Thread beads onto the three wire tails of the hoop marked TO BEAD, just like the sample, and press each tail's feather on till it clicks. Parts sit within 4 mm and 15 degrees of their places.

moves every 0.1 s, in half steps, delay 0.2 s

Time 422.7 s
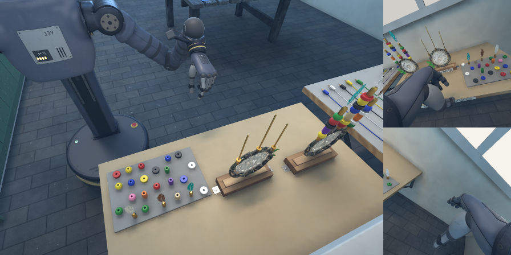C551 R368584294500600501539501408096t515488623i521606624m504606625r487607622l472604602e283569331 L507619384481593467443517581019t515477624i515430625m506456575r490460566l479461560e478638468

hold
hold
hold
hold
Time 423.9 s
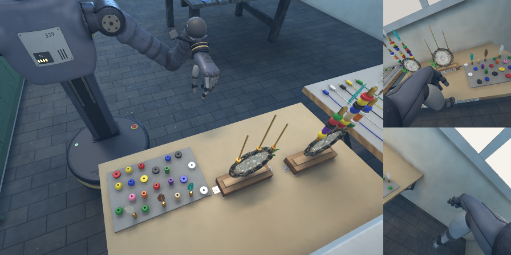C551 R371583292500600500541500409096t515488623i521606624m504606625r487607622l472604602e288569325 L509618384482593466442517579019t515477624i515430625m506456575r490460566l479461560e479638467

L425528440506484504500
L417532433504482506500
L417532431504484506500
L417532431504484506500e493518433
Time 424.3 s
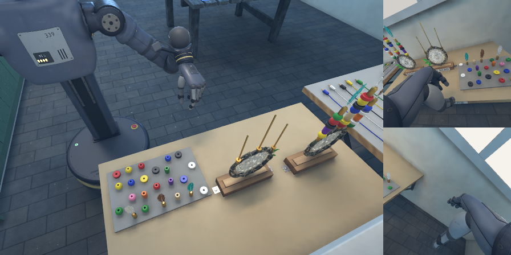C551 R371583292500600500541500409096t515488623i521606624m504606625r487607622l472604602e288569325 L495623374483593468434513574019t515477624i515430625m506456575r490460566l479461560e478640464

L417532431504482504500e486522421
L417534431504482504500e477524414
L417534431505484506500
L419536429505484506500
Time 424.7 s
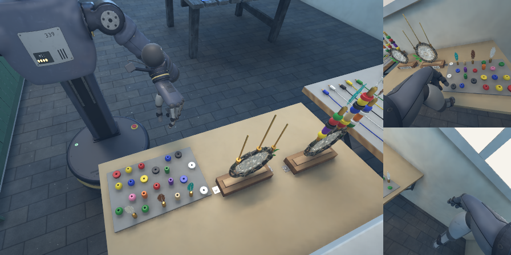C551 R371583292500600500541500409096t515488623i521606624m504606625r487607622l472604602e288569325 L480630361483593468425509566019t515477624i515430625m506456575r490460566l479461560e477643450

L421536429506484504500
L424536428504484504500
L428536428504484504500
L445532441504488504500
